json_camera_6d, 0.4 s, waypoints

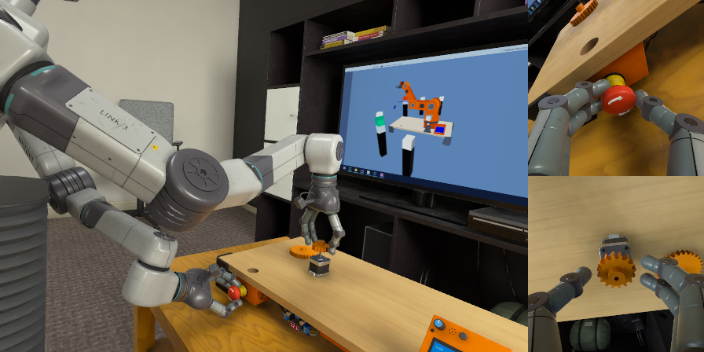R 143 168 825, -1 98 21, -56 -18 81, 55, tips 0 -36 145, 12 35 146, -12 35 146. L -74 284 806, 67 31 67, 32 70 -64, 26, tips 0 27 145, 12 -14 146, -12 -18 147. Camera 447, 6 -99 -16
{"right": {"position": [0.143, 0.168, 0.825], "rotation": [-0.830, 0.113, -0.546, -0.557, -0.177, 0.811], "gripper": 0.055, "thumb": [0.000, -0.036, 0.145], "index": [0.012, 0.035, 0.146], "middle": [-0.012, 0.035, 0.146]}, "left": {"position": [-0.074, 0.284, 0.806], "rotation": [0.671, -0.640, -0.373, 0.315, 0.702, -0.638], "gripper": 0.026, "thumb": [0.000, 0.027, 0.145], "index": [0.012, -0.014, 0.146], "middle": [-0.012, -0.018, 0.147]}}

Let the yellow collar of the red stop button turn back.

{"right": {"position": [0.140, 0.131, 0.812], "rotation": [-0.830, 0.113, -0.546, -0.557, -0.177, 0.811], "gripper": 0.056, "thumb": [0.000, -0.037, 0.145], "index": [0.012, 0.035, 0.146], "middle": [-0.012, 0.036, 0.146]}, "left": {"position": [-0.074, 0.284, 0.806], "rotation": [0.675, -0.636, -0.374, 0.310, 0.704, -0.639], "gripper": 0.011, "thumb": [0.000, 0.012, 0.141], "index": [0.012, 0.001, 0.141], "middle": [-0.012, -0.006, 0.143]}}
